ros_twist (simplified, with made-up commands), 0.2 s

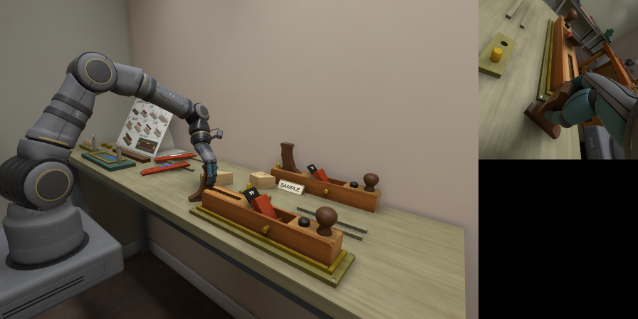R 459 -89 63, 0 0 -100, -46 -89 0, 19, tips 13 24 104, 18 55 105, 4 55 105. Base. Camera -36 -632 335, 73 63 -27, 66 -75 3

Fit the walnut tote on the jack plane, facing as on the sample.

twist: {linear: {x: 0.000, y: -0.002, z: 0.042}, angular: {x: 0.00, y: 0.00, z: 0.00}}
gripper: {position: 0.004}
thumb: {thumb_x: 0.000, thumb_y: 0.000, thumb_z: 0.000}
index: {index_x: 0.000, index_y: 0.000, index_z: 0.000}
middle: {middle_x: 0.000, middle_y: 0.000, middle_z: 0.000}
cmd_vel: {linear: {x: 0.000, y: 0.000}, angular: {z: 0.00}}
